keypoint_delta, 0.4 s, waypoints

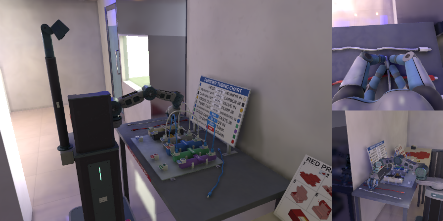R 33 708 1896, -19 84 51, 87 39 -30, 21, tips 0 -21 157, 20 0 157, 0 20 157, -20 0 157. Base. Camera 728, -1 32 95, 100 2 0

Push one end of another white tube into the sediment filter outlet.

R501500501492498500504503496t500498500i502500500m500505502r495500502 B500500500
